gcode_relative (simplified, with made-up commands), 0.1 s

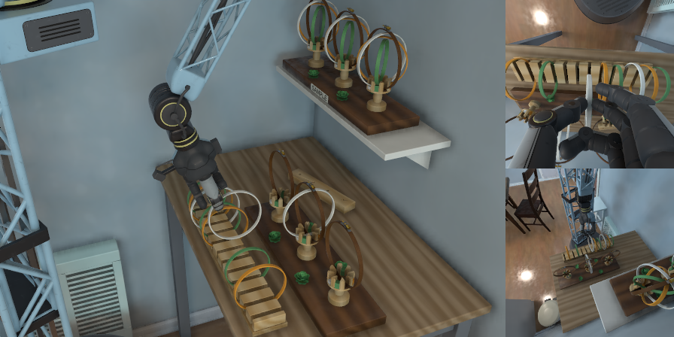R 337 -262 203, 30 -13 -95, 39 92 0, 5, tips 0 -16 176, 30 18 178, 0 13 177, -30 -25 119. Base. Camera -366 -1114 949, 60 61 -51, 71 -70 0

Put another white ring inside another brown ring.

G91 G1 X15.3 Y-2.3 Z15.0 A-0.7 B-2.1 C0.1 S0.0
